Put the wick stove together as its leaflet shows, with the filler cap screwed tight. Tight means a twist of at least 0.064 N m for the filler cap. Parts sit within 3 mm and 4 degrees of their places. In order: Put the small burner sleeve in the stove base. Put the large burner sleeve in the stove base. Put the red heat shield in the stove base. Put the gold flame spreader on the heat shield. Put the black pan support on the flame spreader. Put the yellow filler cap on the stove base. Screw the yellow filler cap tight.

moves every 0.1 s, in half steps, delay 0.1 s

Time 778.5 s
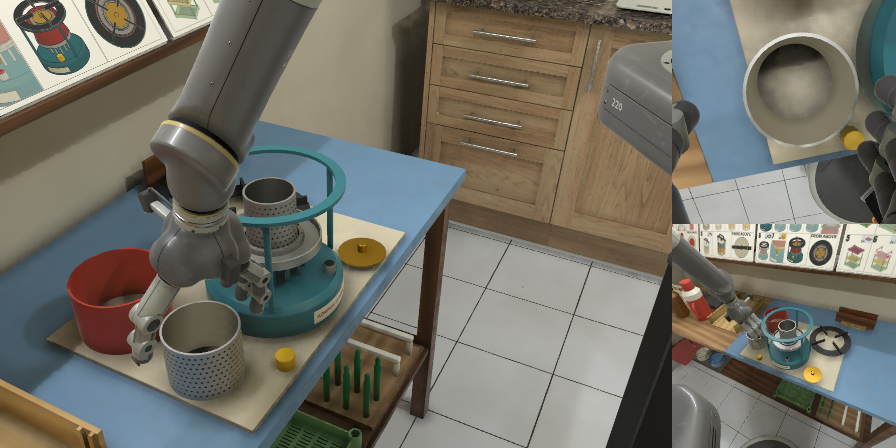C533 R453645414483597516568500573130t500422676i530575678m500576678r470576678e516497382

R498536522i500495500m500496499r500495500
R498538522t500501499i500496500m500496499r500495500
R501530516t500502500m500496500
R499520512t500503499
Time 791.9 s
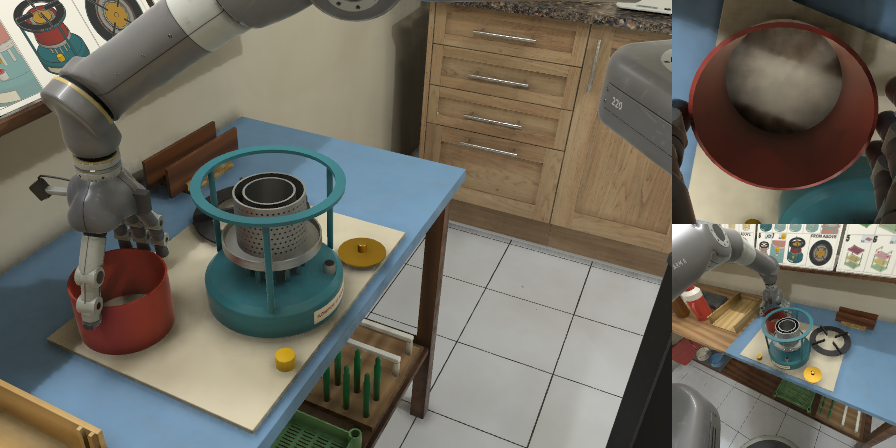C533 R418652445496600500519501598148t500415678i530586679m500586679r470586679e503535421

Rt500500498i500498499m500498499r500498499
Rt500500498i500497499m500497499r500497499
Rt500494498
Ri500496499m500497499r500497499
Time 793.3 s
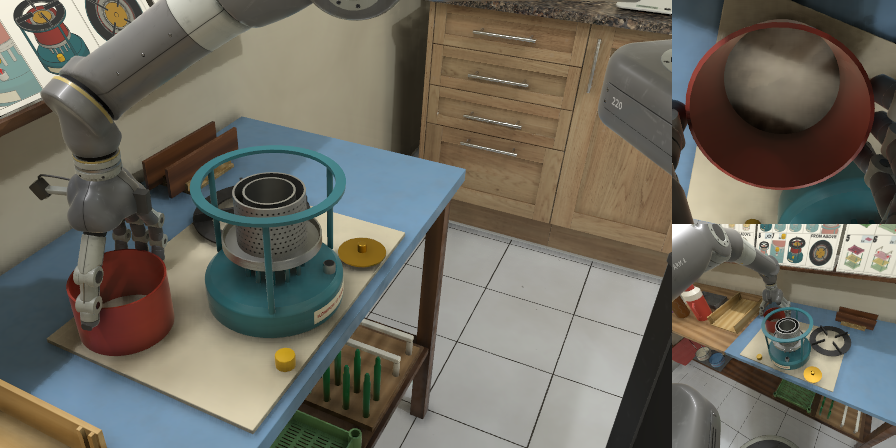C533 R418652445496600500519501598144t500411676i530571678m500579678r470570678e503535421

Rt500506501i500497501m500497501r500498501
Rt500510502i500494501m500495501r500496501
Rt500513503i500492501m500493501r500493501
hold
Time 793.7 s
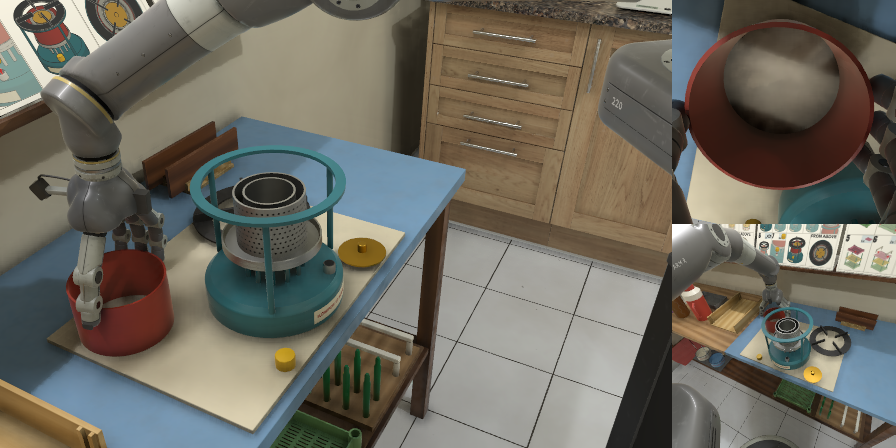C533 R418652445496600500519501598138t500415677i530570678m500576679r470569678e503535421

Rt500513503i500489501m500493501r500490501
Rt500513502m500493501
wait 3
R502480498
R506456497
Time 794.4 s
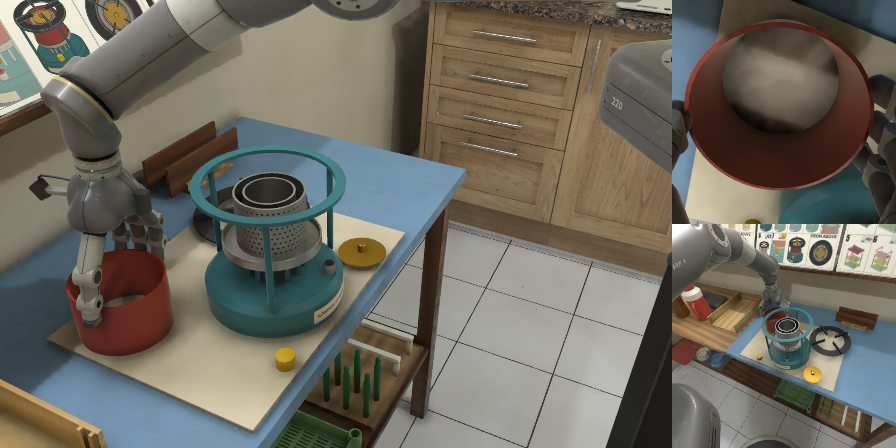C533 R418651445497600500519500598136t500416676i530569678m500575678r470568678e503533420

R517432493500498502500
R529416489502498502500
R529404487
R525400490
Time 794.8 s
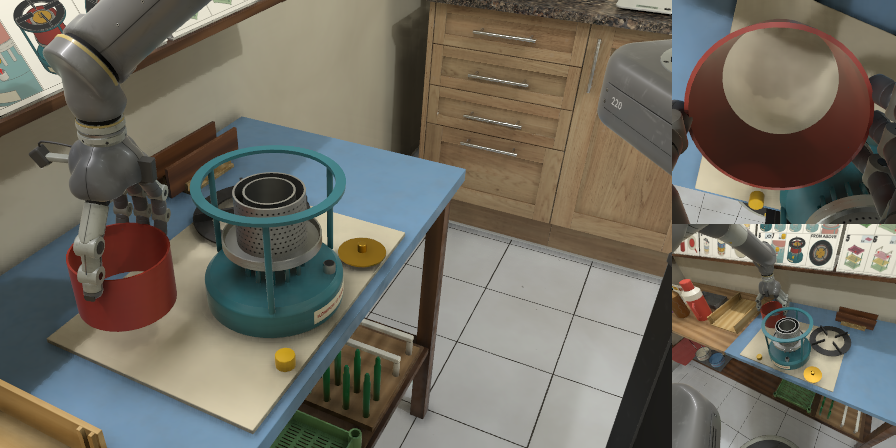C533 R423633443494600501518500598136t500416676i530569678m500575678r470568678e505511415

R516400495500500500500
R510398499
R506398501
R506402503498500496500
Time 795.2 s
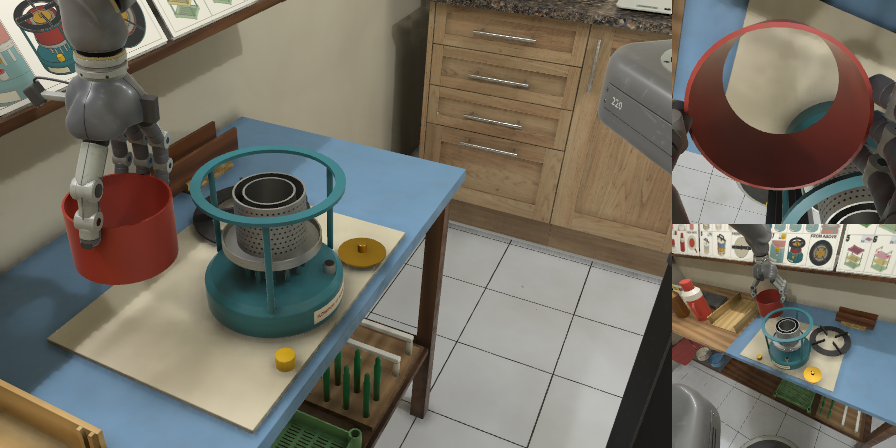C533 R425611442493600501518500598136t500416676i530569678m500575678r470568678e511494413

R511418507
R519434510e523456508
R529452513
R540464520
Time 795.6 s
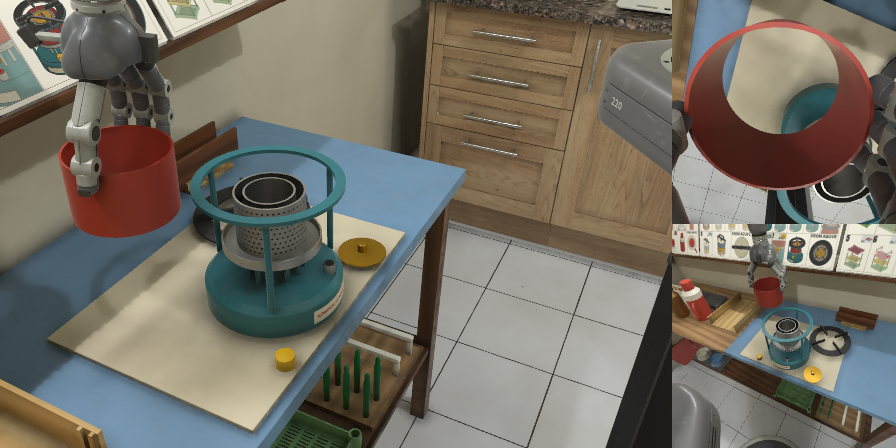C533 R430596444495600500518501598136t500416676i530569678m500575678r470568678e517484413

R558478527
R573486535500500498500
R585494540t500514503i500491500r500491500
R589498542
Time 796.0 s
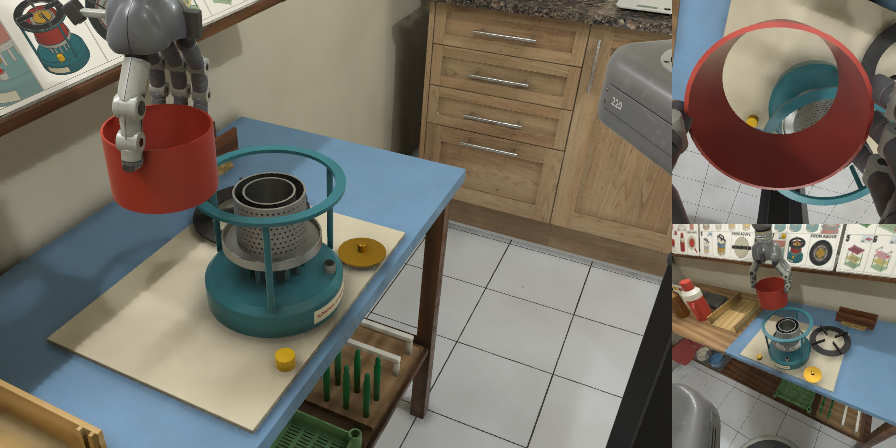C533 R445593451495600500518500598136t500416676i530569678m500575678r470568678e525472415

R591502542
R591504542
R581510537500500496500
R568516530
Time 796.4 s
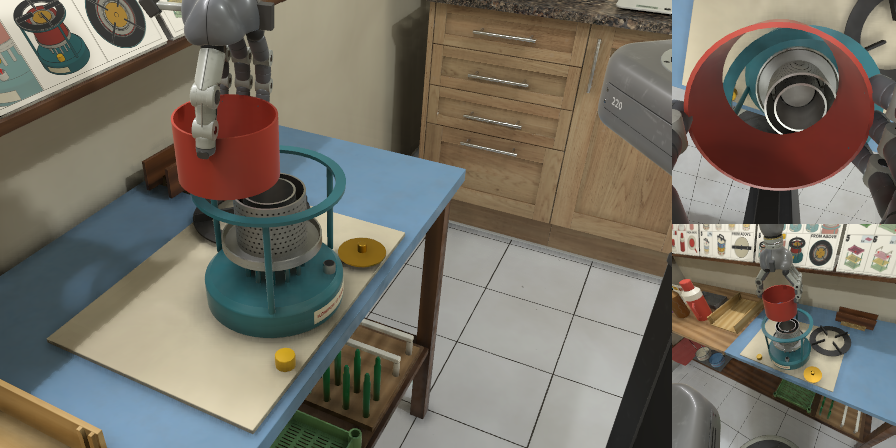C533 R465594460496600500518500598136t500416676i530569678m500575678r470568678e534464419

R548520520
R531520513
R516510505
hold
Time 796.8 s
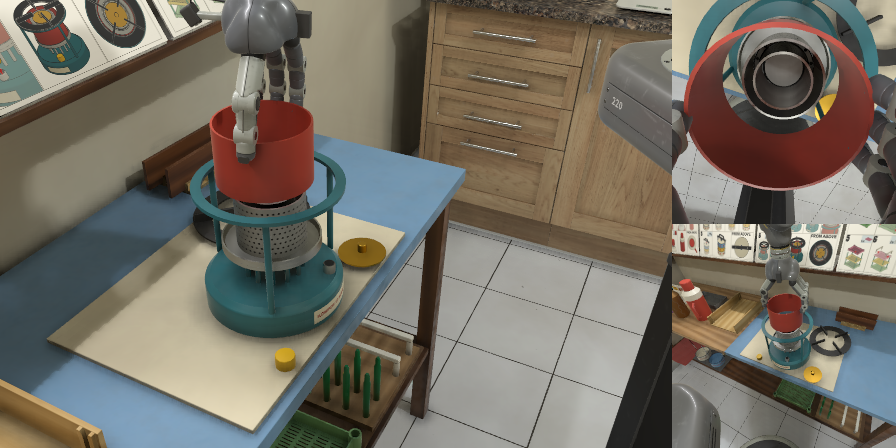C533 R473598463496600500518500598136t500416676i530569678m500575678r470568678e535463421

hold
R500516500
R500536502
R500552502
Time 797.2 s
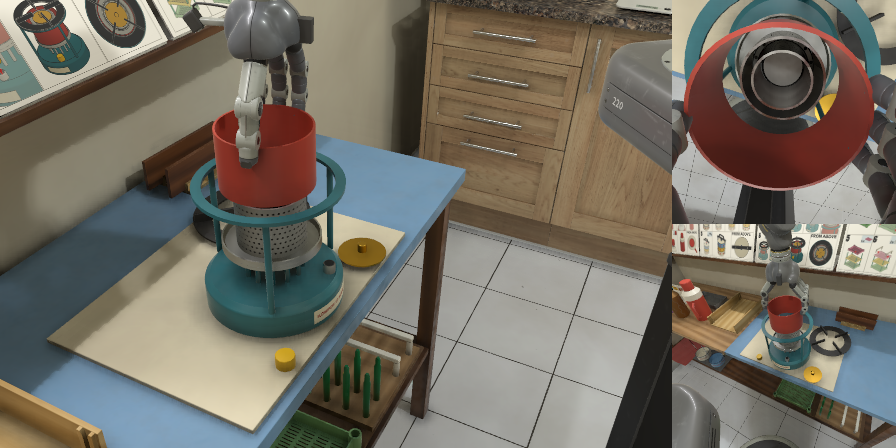C533 R473602463497600500518500598136t500416676i530569678m500575678r470568678e533465422

R500558502
R502564500
R502562500
R502548500
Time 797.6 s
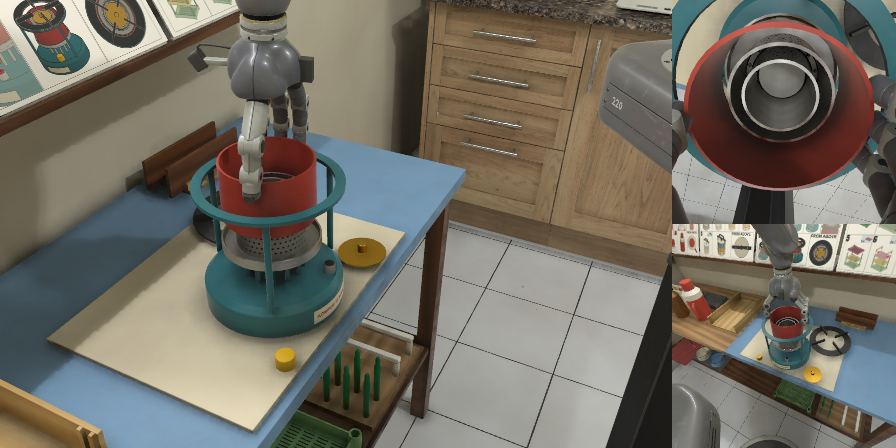C533 R473617464497600500518500598136t500416676i530569678m500575678r470568678e526472425

R500532500
R500522500
R502518500
R500516500
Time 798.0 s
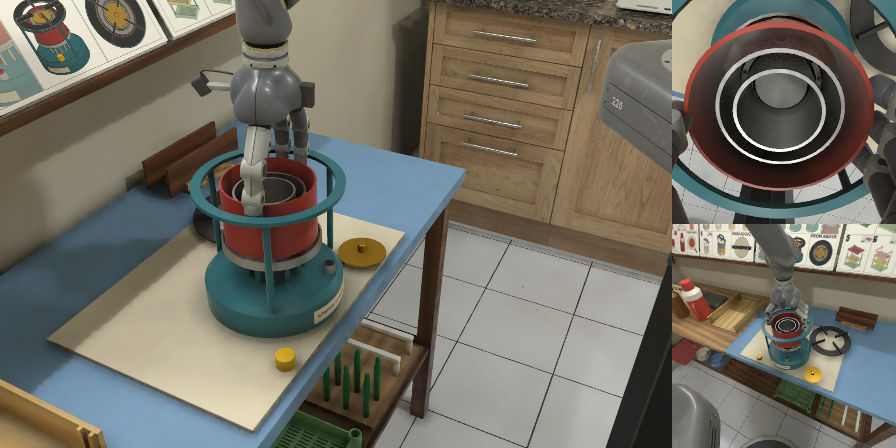C533 R473623464497600500518500598136t500416676i530569678m500575678r470568678e524476426

R500516500t500515504i500491501
hold
hold
Rt500502501i500502500m500503500r500501500
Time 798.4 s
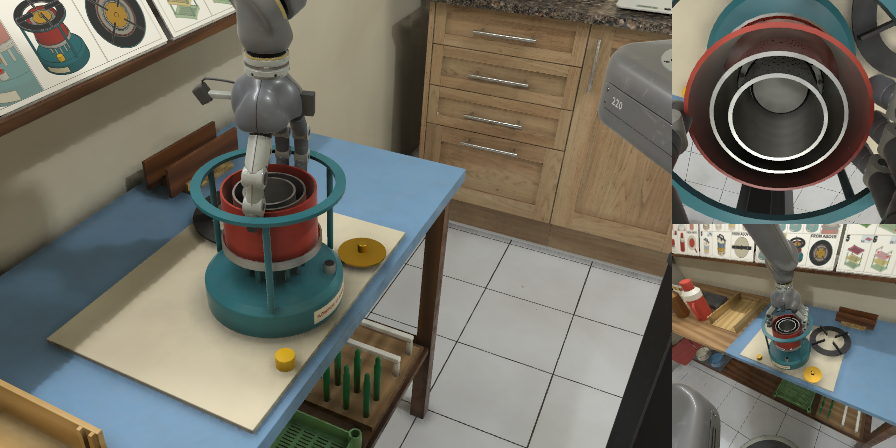C533 R473625464497600501518500598138t500415676i530570678m500576678r470569678e523477427

Rt500505503i500501501
hold
Rt500505503i500500501
R500502500i500498501
Rt500503502i500497501m500499500
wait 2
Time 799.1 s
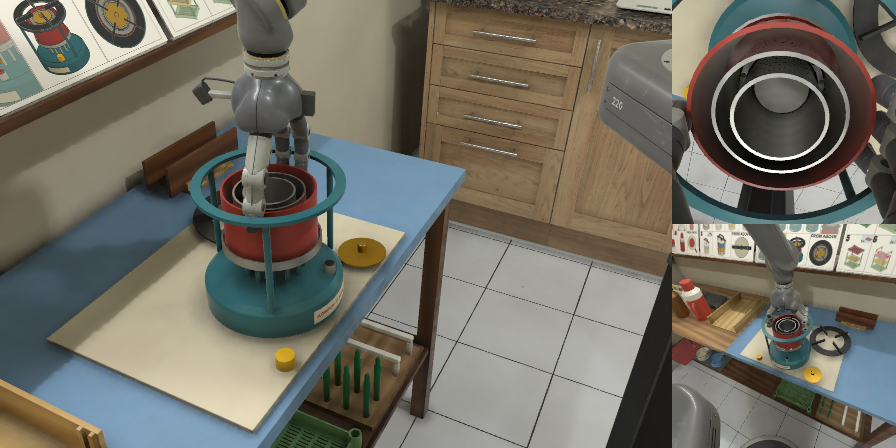C533 R473625464497600500518500598139t500415678i530571679m500578678r470571678e523477427

hold
R500490500t500497499i500499500r500499500
R500476500t500500499i500501500m500501500r500501500
R500462500t500499500i500502500m500502500r500502500
R502458500t500499500i500503500r500503500
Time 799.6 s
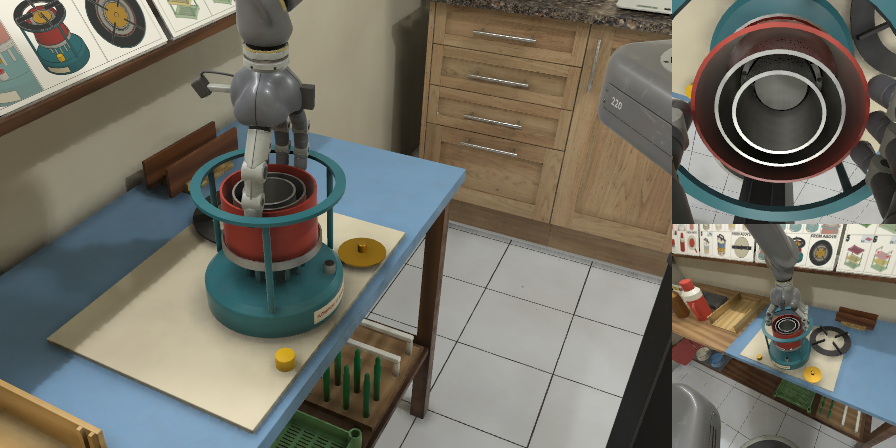C533 R473620464496600500518500598141t500415677i530572679m500578678r470571678e525474426

R502464500t500501500i500507500m500502500r500507500
R500474500t500503499i500507499r500509500
R498488500
Rr500503500
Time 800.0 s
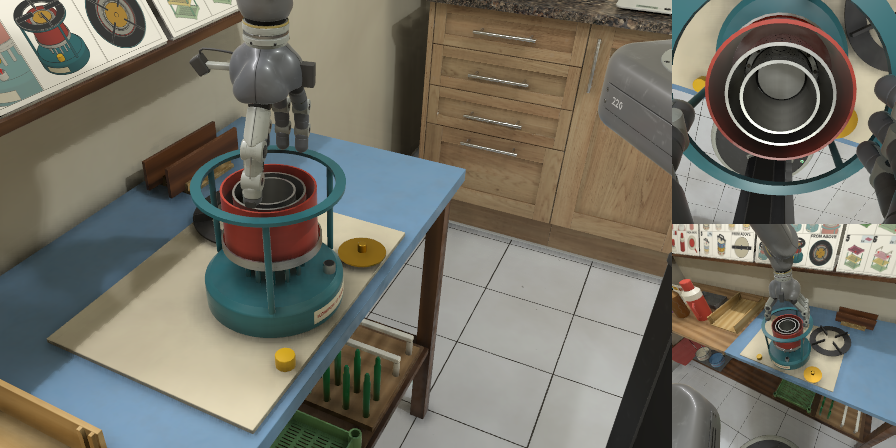C533 R473614464496600500518500598141t500417677i530579678m500581678r470580678e528471424

hold
Ri500501500
Ri500501500
Rt500498500i500508499m500502500r500507499
Rt500495500i500520494m500505500r500520494
Rt500492500i500534486m500508500r500535486
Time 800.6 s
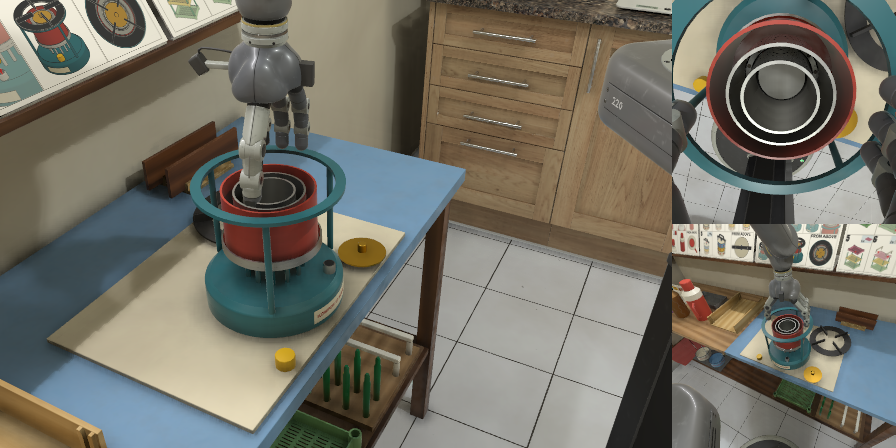C533 R473614464497600500518500598142t500416676i530584677m500582678r470584677e527471424

Rt500493500i500533483m500507500r500534483
Rt500495500i500525485m500505500r500524485
Ri500513490r500512491
hold
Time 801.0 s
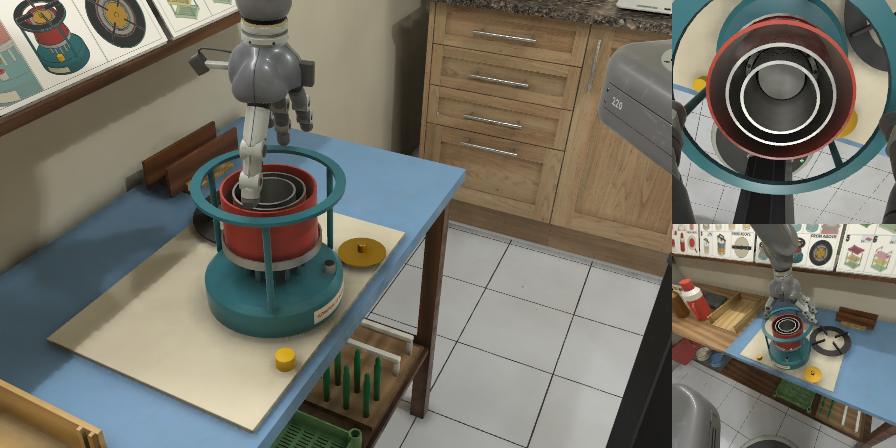C533 R473614464497600500518500598152t500408676i530621660m500591678r470621660e527471424

hold
R517492508t500504500m500495500
R537486517500502502500t500512500m500488500
R558484521502506504500m500488500
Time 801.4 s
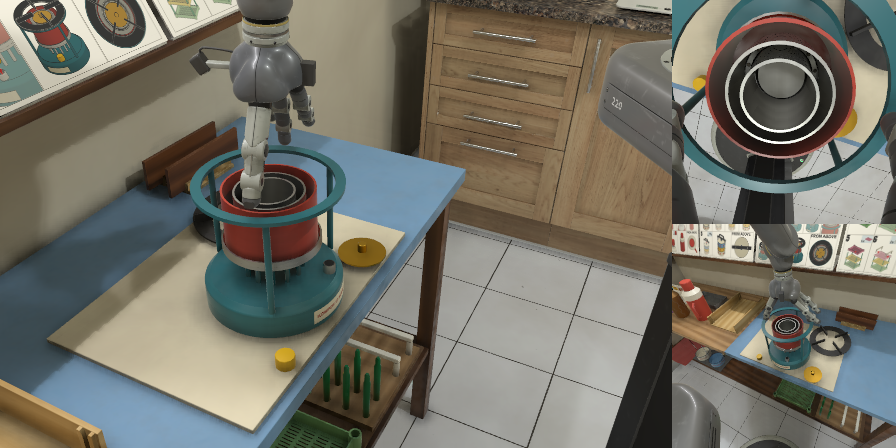C533 R476613465496600501518500598152t500410677i530624657m500588678r470623658e530468425

R578486523501510506500t500510499m500489500
R591492520501514510500t500508499m500489500
R597500519499514510500t500507500m500489500
R599506519499514510500t500506500m500489500
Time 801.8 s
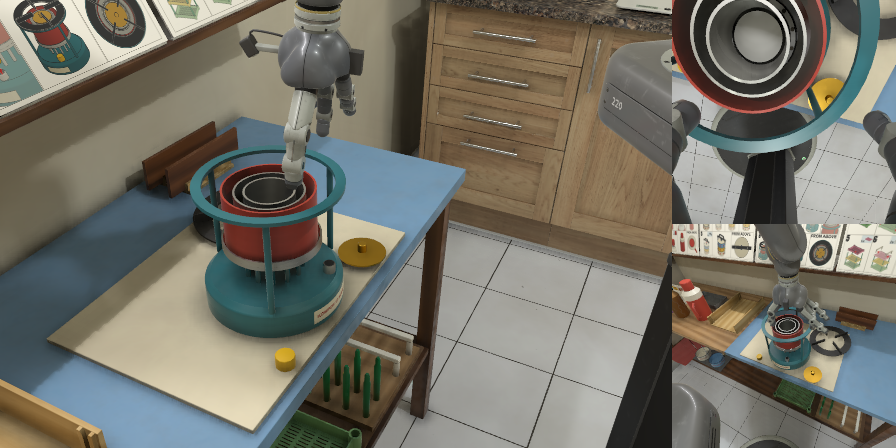C533 R494611469490599502526501596126t500423676i530625657m500572678r470623658e542459431

R593512520501514510500t500507500m500489500
R573516516501512508500t500507500m500489500
R553520513501510506500t500508500m500489500
R539526513501508506500t500508500m500489500
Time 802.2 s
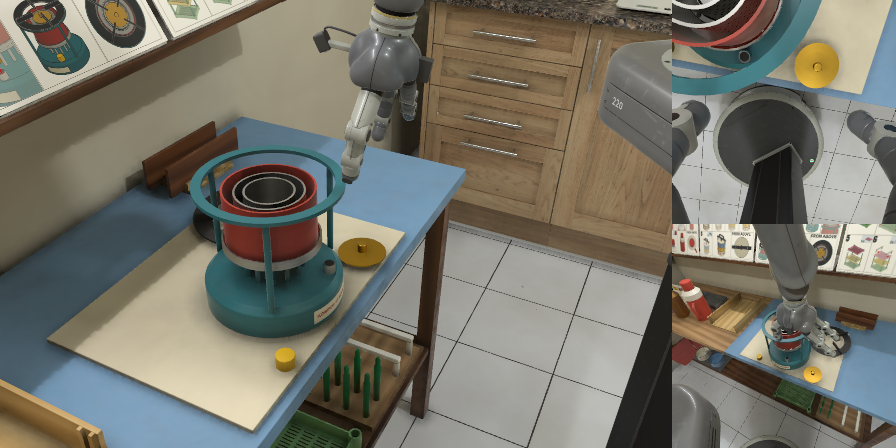C533 R512614473483598504535502593106t500430677i530625657m500559678r470623658e553456444

R527532514501508506500t500509500m500488500
R521538514501510506500t500509500m500488500
R517544516503512506500t500509499m500488500
R508562521505514508500t500509499m500488500e525560605
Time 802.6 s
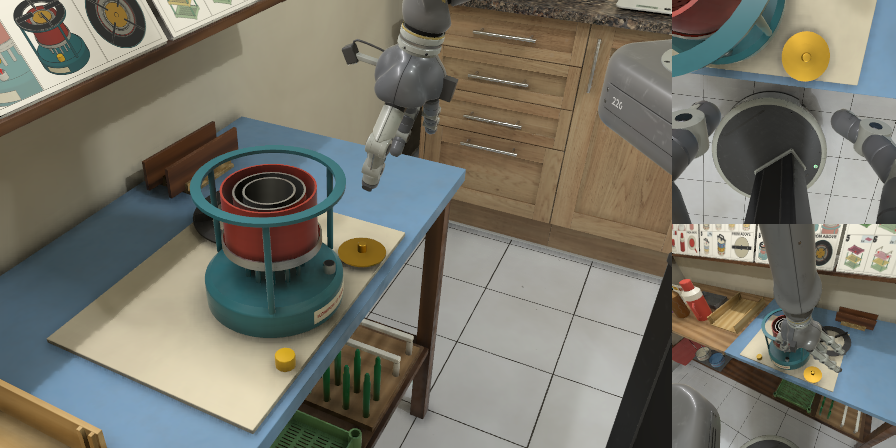C533 R518622476480598508542502591083t500439677i530625657m500545678r470623658e560461462

R498578526507518511500t500509500m500488500e514584614
R483588529507520511500t500509500m500495500e508602611
R477590528507520511500t500512500m500495500e500610594
R474584524507520511500t500512500e492606572
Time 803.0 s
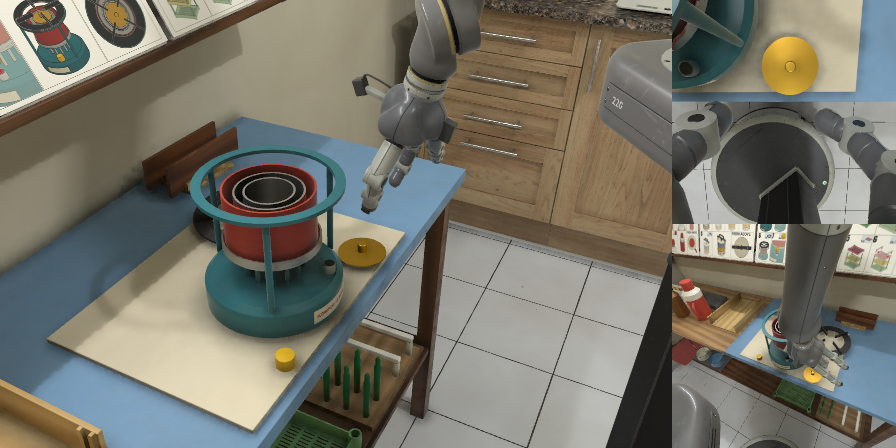C533 R516640482475596515554500584062t500449676i530625657m500534678r470623658e561482485

R474576520507516509500t500512500e487596553
R483560515506510505500t500512500e487574535
R489540507t500502499i500499501m500494498r500501499
R496520504t500503500i500500501m500499500
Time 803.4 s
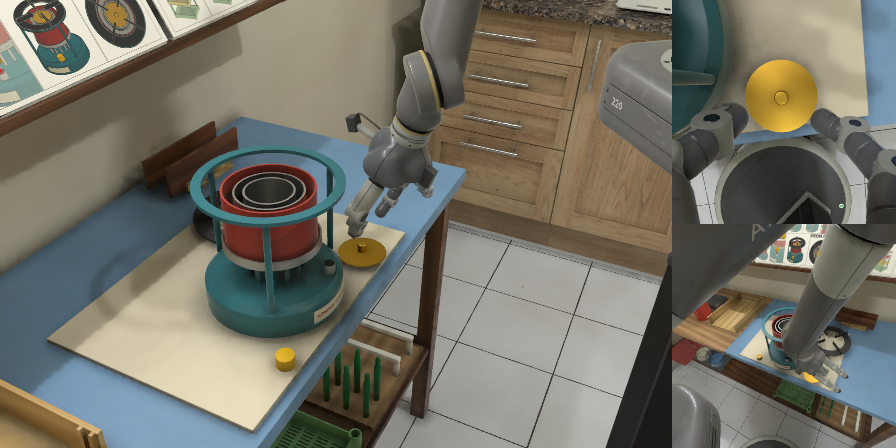C533 R512655486473594522562500578046t500462676i530625657m500532678r470623658e558498493

Rt500503499m500497499
Rt500507499i500495504m500493498r500499501
Rt500501500i500499500m500501500r500502498
R498502500t500503500i500501499m500498501
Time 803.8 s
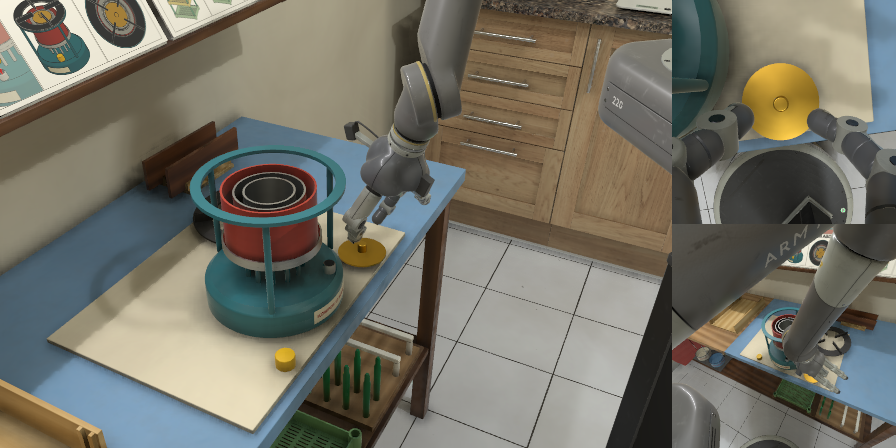C533 R512656487472594522562500578037t500466675i530622659m500526677r470622659e558499493

R496514502t500504501m500499502
R494528503m500497501
R494536503500502502500t500504500
R494536503t500501500
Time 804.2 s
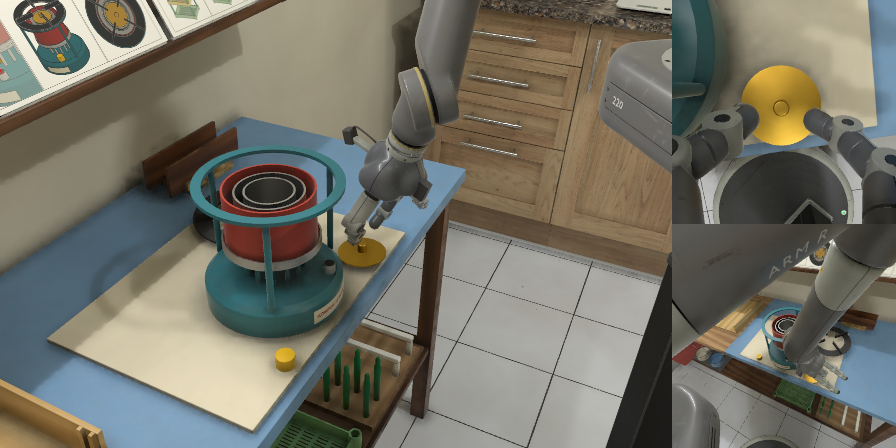C533 R510660487472594522562500578033t500469676i530625657m500525678r470622660e557505495

R496530502t500504499i500498502m500494498r500502498
R498522502t500503500i500500501m500499500r500503497
R500510502t500503499i500499501m500496499r500502498
Rt500502501i500500499m500503501r500505496
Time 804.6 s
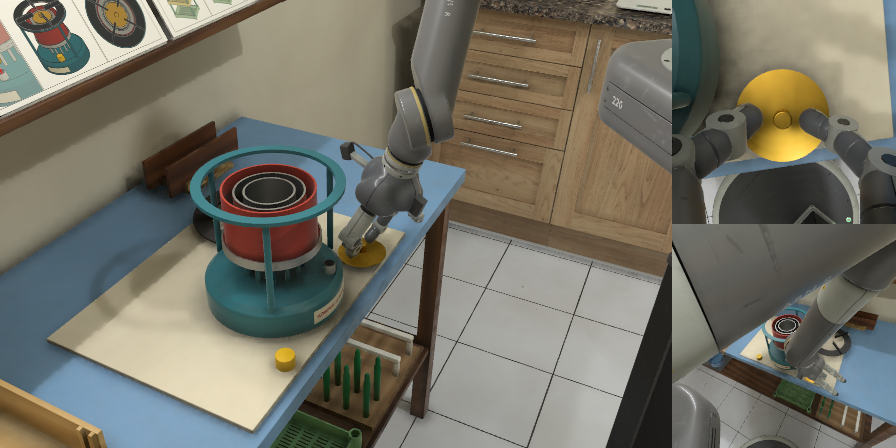C533 R509666488472593522563500578027t500472675i530625657m500522677r470621660e557510496

R500502500
Ri500504497r500504497
Rt500504500i500504496m500497500
Rt500505500m500495500
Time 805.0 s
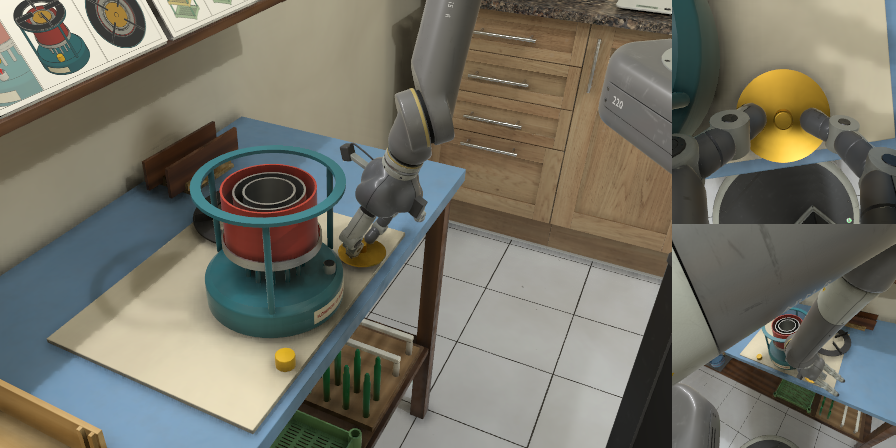C533 R509666488472593522563501578027t500474676i530622659m500524678r470626656e557510496

Rt500506500
Rt500506500m500495500
R502504502502500498500t500506500m500495500
Rt500506499m500495500
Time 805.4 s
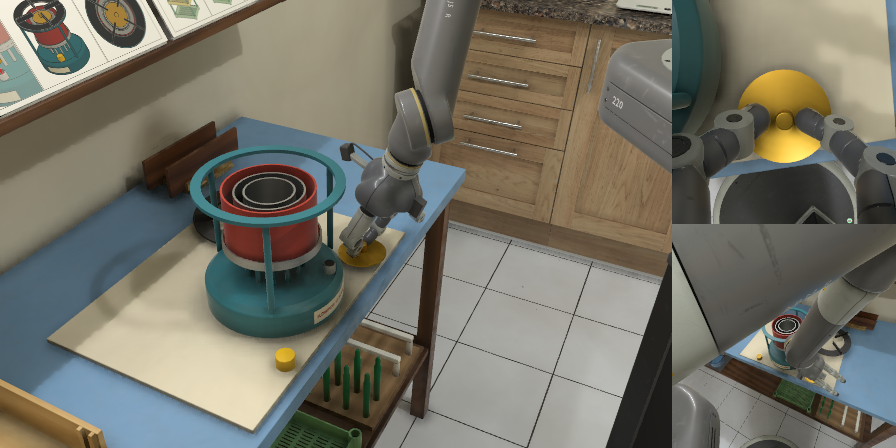C533 R509666487471593522563501578017t500478676i530624657m500518678r470624658e556510496

Rt500506500m500501500
Rt500506500m500501500
Rt500501500m500499500
Rt500504498i500498502m500490497r500499500
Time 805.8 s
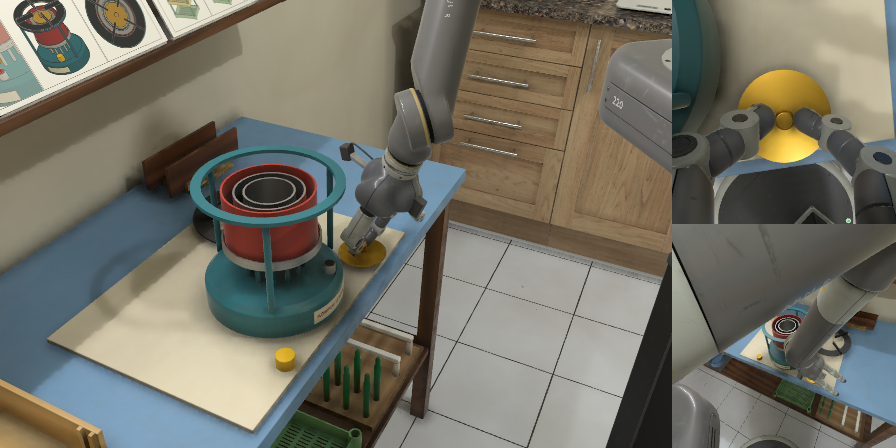C533 R509666487472593522563500578014t500482677i530624657m500518679r470624658e556510496

Rt500508496i500495505m500483494r500496504
Rt500512495i500493506m500480492r500492506
Ri500492506m500482492r500492506
Ri500492506r500492506
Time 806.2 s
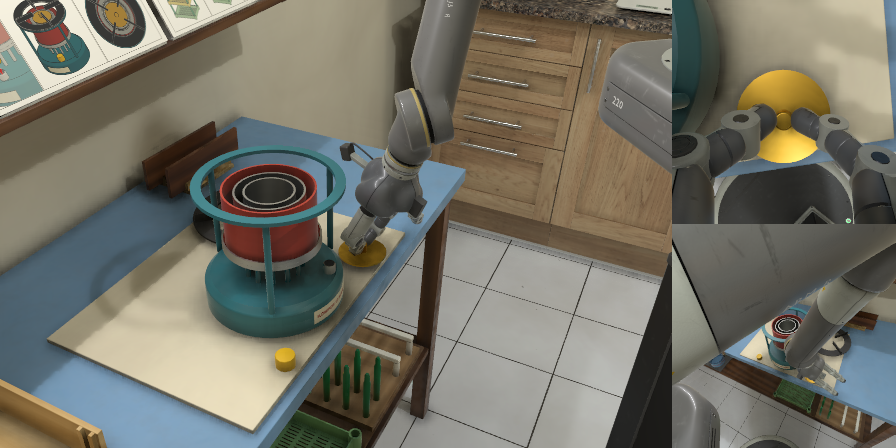C533 R509666488472593523563500578010t500482676i530619662m500515678r470617663e556510496

Ri500492506r500492505
Ri500492505r500492505
Ri500492505r500492505
R502500498i500492505r500492505
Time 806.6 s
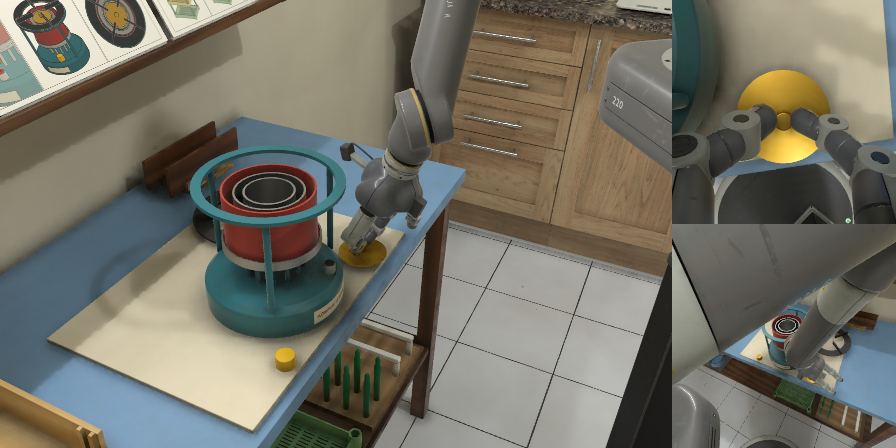C533 R510666488472593523563500578009t500482675i530609669m500515678r470607670e556510496

R505484492i500492505r500492504
R509462489i500492505
R515432489500498500500t500507497i500493503m500488495r500496502
R521412492t500506498m500490496r500495502
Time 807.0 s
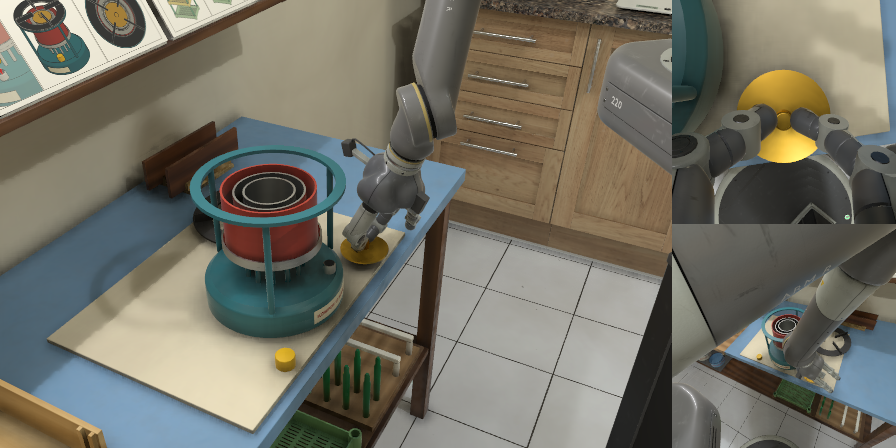C533 R511660486472593523563500578010t500482675i530600674m500515678r470599675e558501494

R520402496500500502500t500508497i500497501m500488495e539402469
R516398497t500509497i500497501m500486495r500497501e542398460
R510396499t500510496i500498501m500484493
R502396496t500511496m500482493
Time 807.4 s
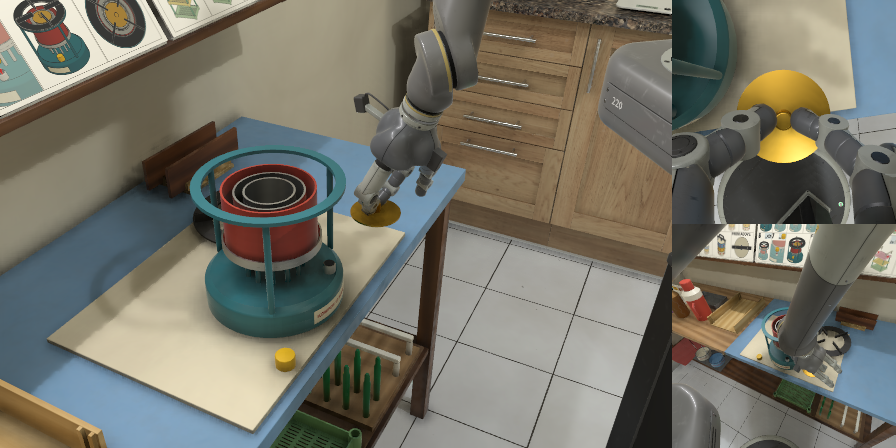C533 R515638485471593523562500578010t500482676i530595676m500515678r470594676e566478484

R493400493
R485406491m500483493
R477424488
R469442487
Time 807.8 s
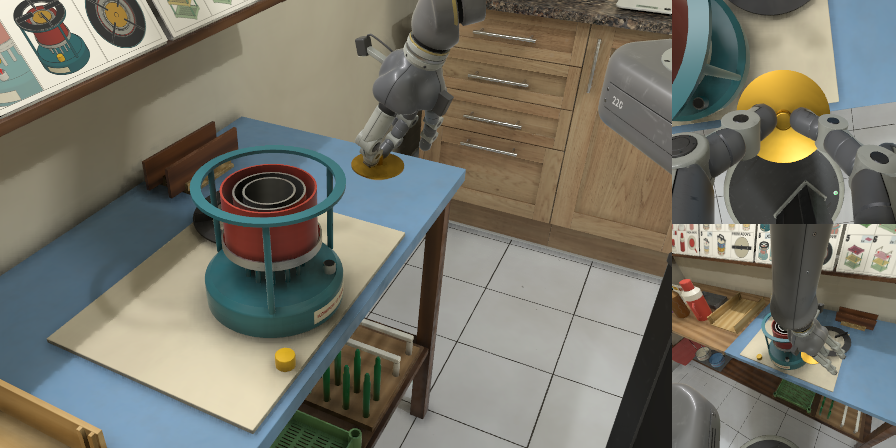C533 R514617484471593523562500578010t500482676i530595676m500515678r470594676e568458464

R460460480
R450474475
R437486466e456496448
R427494459e456506458
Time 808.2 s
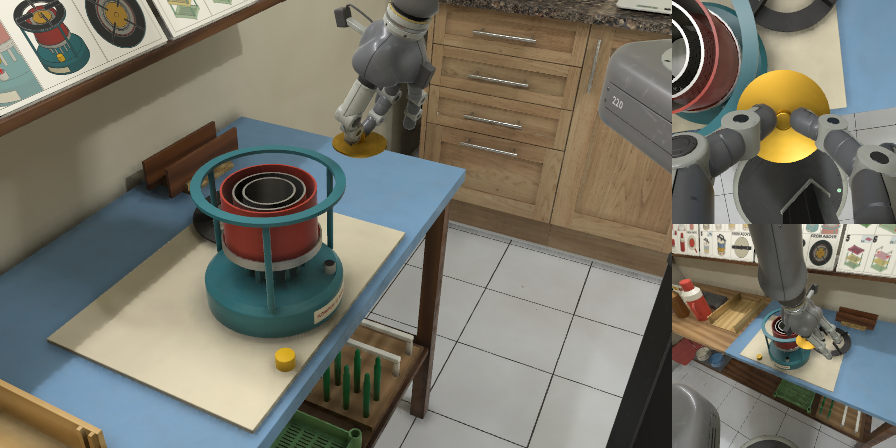C533 R504609479471593522562501578010t500482676i530595676m500515678r470594676e560454450

R427500459e450510455
R427500459e453512464
R427500459e461516483
R429502462e468520497
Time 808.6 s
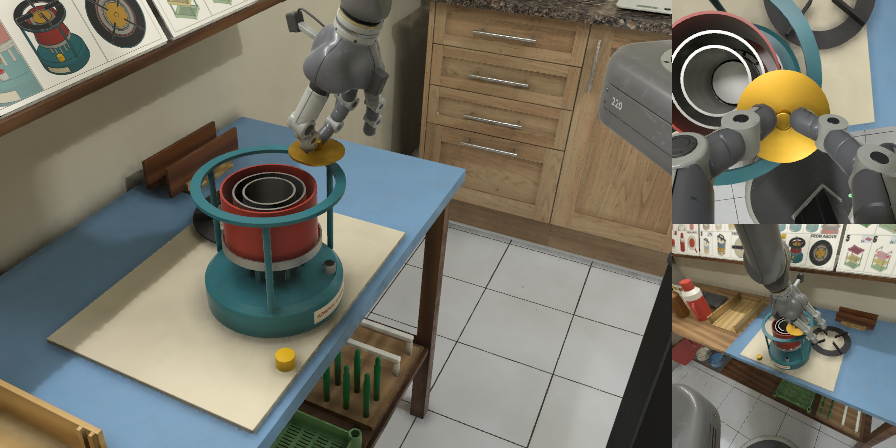C533 R487609470471593523562500578010t500482676i530595676m500515678r470594676e550457443

R435504464
R454508472
R474510482
R489504493
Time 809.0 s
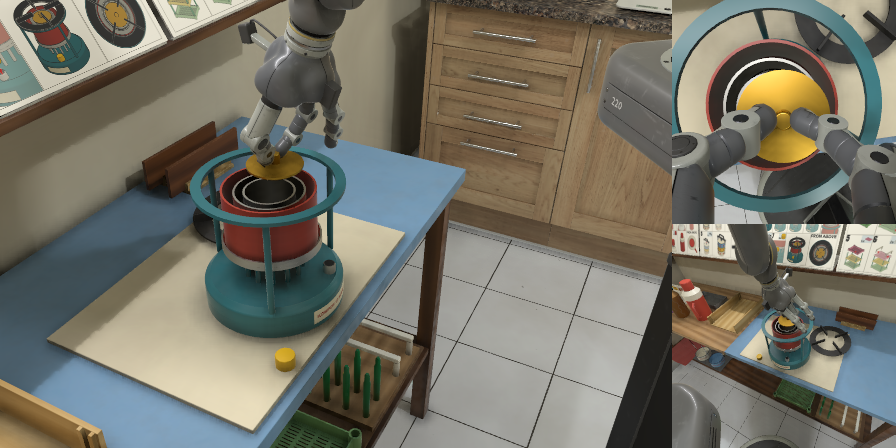C533 R475610463472593523562500578010t500482676i530595676m500515678r470594676e544461443

hold
hold
hold
R500500500i500508496r500508496
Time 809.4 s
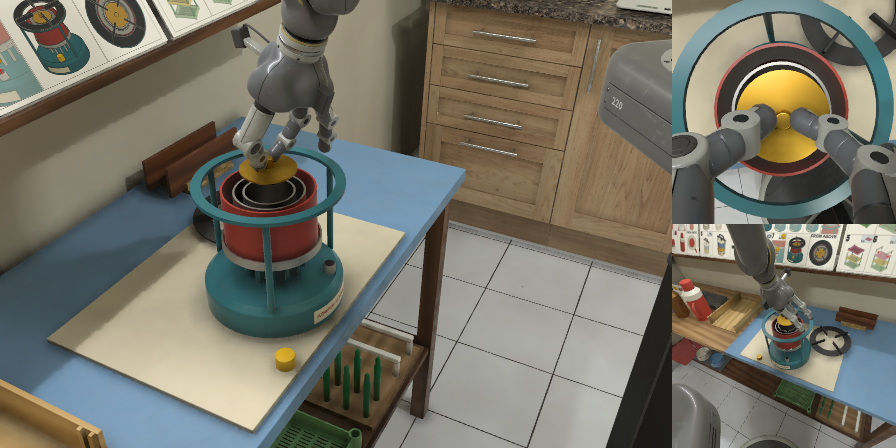C533 R474611463471593523562500578010t500482676i530595676m500515678r470594676e544461443

hold
Ri500508496r500508496
Ri500507496r500508496
Ri500507496r500507496
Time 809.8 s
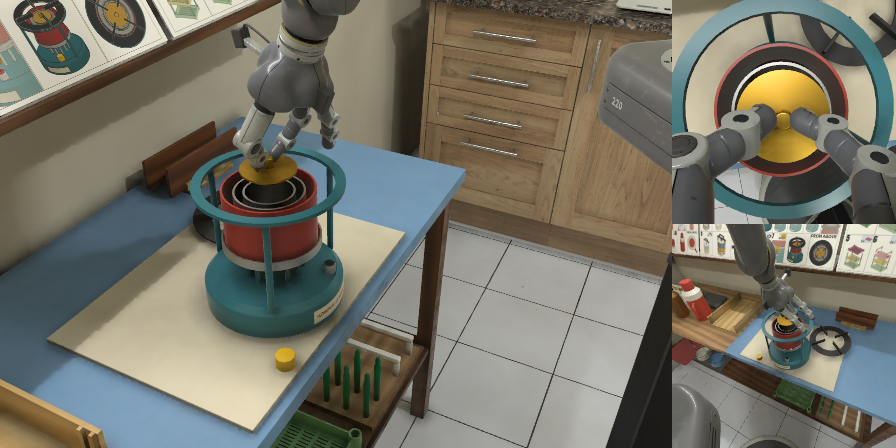C533 R474611463471593523562500578010t500482676i530603672m500515678r470604672e544461443

Ri500507496r500507496
Ri500507495r500507495
Ri500507495r500507495
hold
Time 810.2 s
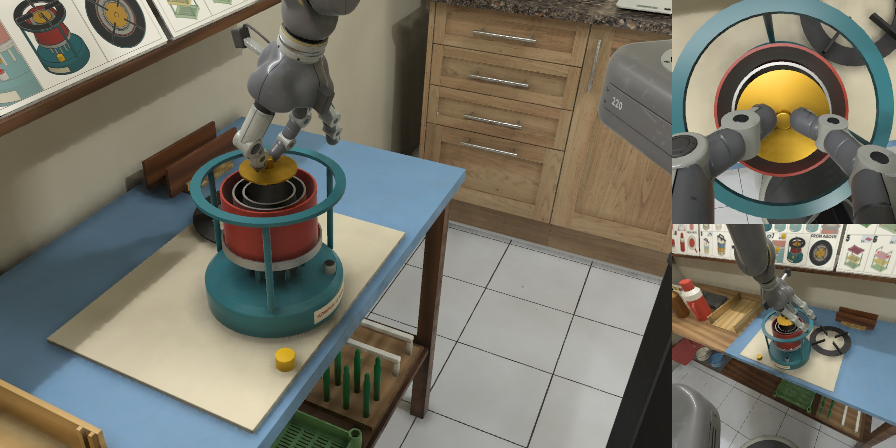C533 R474611463471593523562500578010t500482676i530612667m500515678r470612666e544461443

hold
R498516500498500498500
R498530500496500496500
R498530500
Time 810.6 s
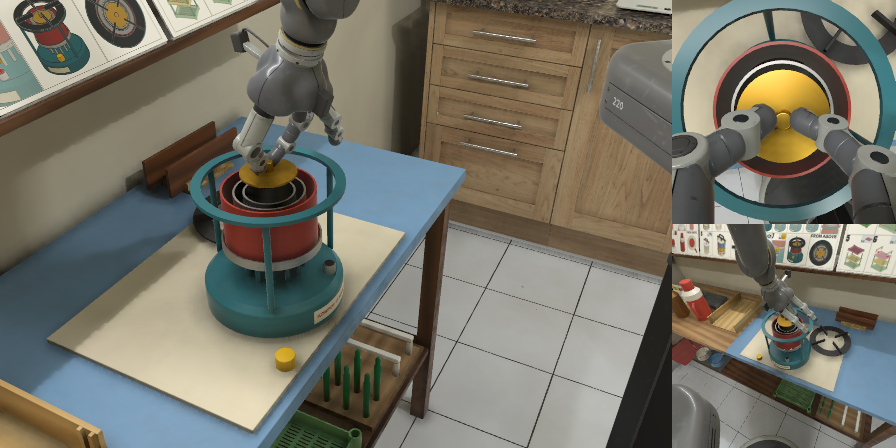C533 R473614463473594521562500578010t500482676i530615665m500515678r470615665e541464444

R500524500498500500500
R502518498
R502516498
R500510500
